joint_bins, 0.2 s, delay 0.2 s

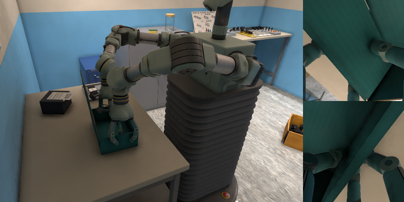R joints 99 28 -110 95 -104 78 -45, 530 -105 28, 4 14 -99, -5 -99 -14, 4, tips 0 -17 146, 6 4 146, -6 4 146. L joints 113 13 -130 91 -97 80 -50, 537 121 51, 6 21 -97, -6 -97 -22, 53, tips 0 35 147, 29 -18 147, -29 -17 146. Torso joints 272. Base. Camera 726 756 602, -38 -78 -50, -91 42 3

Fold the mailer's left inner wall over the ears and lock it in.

128 128 128 128 128 128 128 0 128 128 128 128 128 128 128 128 128 126 127 128 127 127 127 128 94 128 127 128 128 128 128 128 128 128 128 128 128 128
